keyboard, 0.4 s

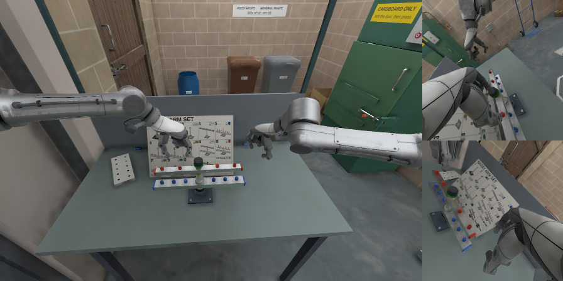R 174 427 495, -1 100 1, -52 -1 85, 29, tips 15 19 122, 17 81 123, 7 47 80, -11 43 71. L -119 406 460, 0 100 0, -99 0 -16, 33, tips 13 -17 134, 16 -85 135, 7 -47 80, -11 -44 71. Base. Head -4 37. Camera 670, 0 60 80, 100 0 0

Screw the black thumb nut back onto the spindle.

L> a16 r4 s7 q16 x1
